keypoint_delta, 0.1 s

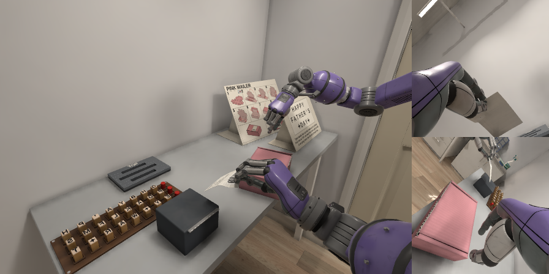R 259 294 774, -23 97 12, -63 -6 -77, 19, tips 15 23 124, 15 70 125, 6 43 74, -10 40 66. L 89 272 415, -73 34 60, 28 94 -19, 0, tips 15 -43 123, 21 -54 125, 5 -54 125, -12 -48 120. Base. Camera 449, 0 39 92, 100 -1 0

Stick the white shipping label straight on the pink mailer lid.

R476505495501499507504502493t500499500i500501500m500500499r500500500 L529499541497500497496500496t502483492i499511495m500506497r500500500 B500500500
